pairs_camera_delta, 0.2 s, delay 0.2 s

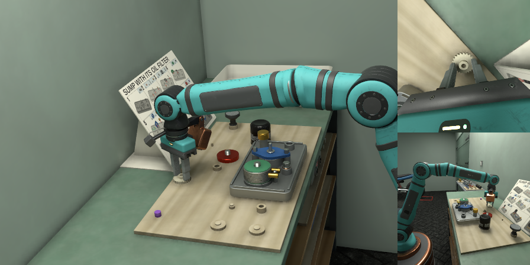R -51 121 1591, 9 91 41, -64 -26 72, 35. Camera 788, -10 -91 -41

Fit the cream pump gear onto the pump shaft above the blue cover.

position x=+0 y=-4 z=-1 grip=-35
